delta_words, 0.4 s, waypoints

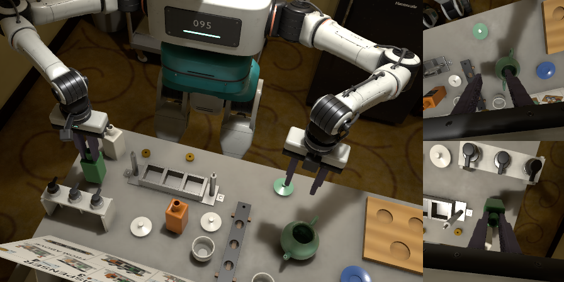R -275 978 659, 0 100 0, -98 0 21, 21. L 258 884 527, 0 100 0, 93 0 -37, 50. Base. Camera 1110, 4 81 59, 100 -5 0

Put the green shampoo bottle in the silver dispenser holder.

R right 7 up 99 near 1 tipright 1 close 21 L away 1 B499500500
